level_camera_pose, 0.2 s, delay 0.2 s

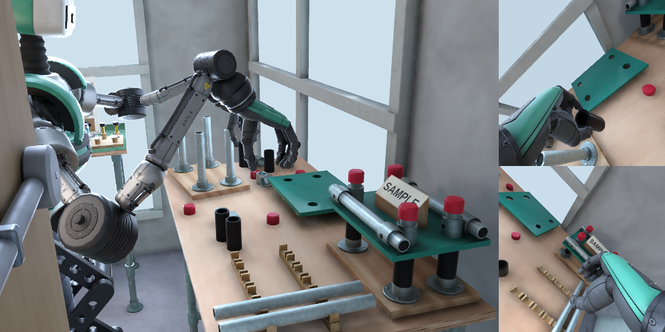R 26 284 878, 0 100 0, 90 0 44, 44, tips 15 18 125, 21 77 126, 3 76 126, -13 77 122, -28 79 109. L -26 378 1368, 1 100 0, -99 1 -17, 18, tips 16 -23 124, 15 -68 125, 6 -44 63, -10 -42 57, -22 -42 51. Base. Camera 566, -1 32 95, 100 3 0
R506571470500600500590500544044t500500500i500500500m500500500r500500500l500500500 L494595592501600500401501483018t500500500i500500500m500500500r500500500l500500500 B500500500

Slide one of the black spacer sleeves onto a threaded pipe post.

R506571469500600500590500544044i500501500 L488576604501600501406501467003t502469490i506530488
